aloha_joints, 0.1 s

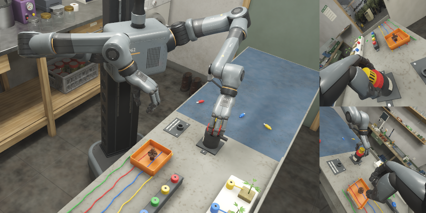R joints 85 100 -56 126 116 -64 6, 494 -201 235, 0 0 -100, 71 70 0, 26, tips 17 26 124, 25 68 125, 6 68 124, -15 69 121. L joints 112 69 -107 113 104 -35 13, 585 78 99, 0 1 -100, -65 76 1, 52, tips 18 -13 124, 27 -81 124, 6 -82 125, -15 -76 121. Torso joints 551. Base. Camera 1233 -655 887, -65 46 -60, 51 86 10
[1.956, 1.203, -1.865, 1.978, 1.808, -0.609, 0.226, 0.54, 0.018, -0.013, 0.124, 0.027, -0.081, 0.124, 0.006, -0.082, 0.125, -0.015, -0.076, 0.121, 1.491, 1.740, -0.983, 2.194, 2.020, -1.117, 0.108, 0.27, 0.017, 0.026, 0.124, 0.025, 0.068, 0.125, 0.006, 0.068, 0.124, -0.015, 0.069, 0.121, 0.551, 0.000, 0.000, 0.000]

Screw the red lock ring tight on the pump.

[1.697, 1.180, -1.531, 1.813, 2.073, -0.826, -0.360, 0.39, 0.017, -0.026, 0.123, 0.026, -0.073, 0.124, 0.006, -0.078, 0.124, -0.015, -0.076, 0.121, 1.491, 1.736, -0.984, 2.191, 2.019, -1.118, 0.107, 0.27, 0.017, 0.026, 0.124, 0.025, 0.068, 0.125, 0.006, 0.068, 0.124, -0.014, 0.069, 0.121, 0.550, 0.000, 0.000, -0.001]
